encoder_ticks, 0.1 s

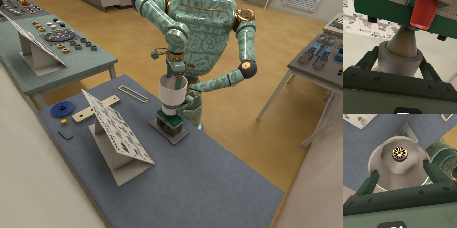R joints 116 6 -116 67 146 -93 139, 545 -36 340, 0 0 -100, -85 -53 0, 105. L joints 71 16 -119 89 112 75 107, 542 -34 189, 86 -50 0, 50 86 0, 91. Torso joints 368. Base. Camera 1162 80 792, -68 -12 -73, -25 97 7
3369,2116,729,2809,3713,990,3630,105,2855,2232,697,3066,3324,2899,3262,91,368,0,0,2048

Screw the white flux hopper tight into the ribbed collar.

3372,2115,724,2813,3711,996,3650,110,2855,2232,697,3068,3325,2899,3260,81,368,0,0,2048
